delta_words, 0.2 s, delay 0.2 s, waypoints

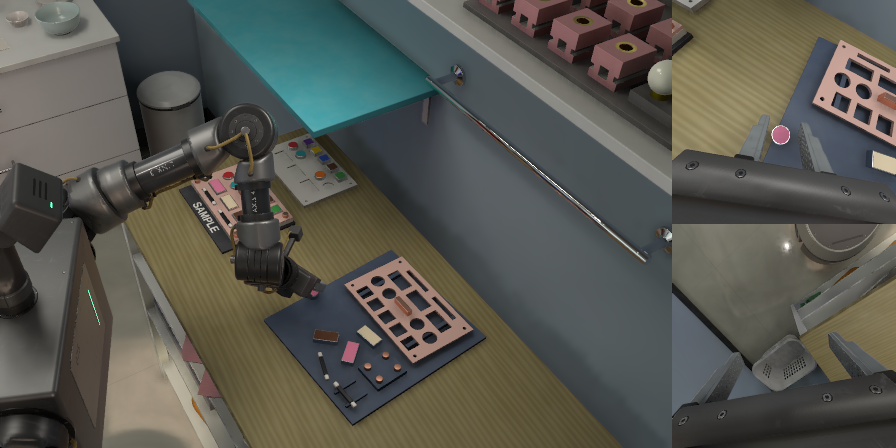R -54 1032 348, 0 100 0, -14 0 99, 110. L -49 1236 1103, 43 75 50, 76 0 -65, 37. Base. Camera 1289, 0 69 72, 100 0 0

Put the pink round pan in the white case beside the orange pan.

R right 0 L down 7 near 1 tipaway 0 B501500500
